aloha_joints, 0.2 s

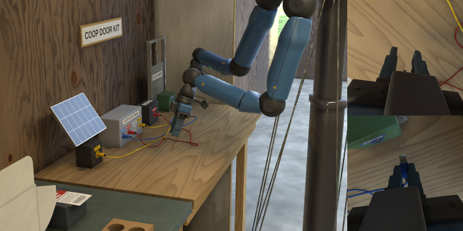R joints 62 23 75 8 -83 -28, 374 -690 83, 26 -17 -95, -55 -84 0, 14. L joints -28 7 103 -10 -94 33, 494 37 108, 31 3 -95, 12 -99 1, 30. Torso joints 801. Base. Camera 628 2016 732, -6 -96 -27, -100 7 -1
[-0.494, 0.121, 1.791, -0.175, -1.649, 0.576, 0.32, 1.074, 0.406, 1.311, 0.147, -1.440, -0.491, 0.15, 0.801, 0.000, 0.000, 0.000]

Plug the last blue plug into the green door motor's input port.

[-0.493, 0.121, 1.791, -0.174, -1.649, 0.576, 0.32, 1.055, 0.396, 1.301, 0.168, -1.433, -0.570, 0.00, 0.801, 0.000, 0.000, 0.000]
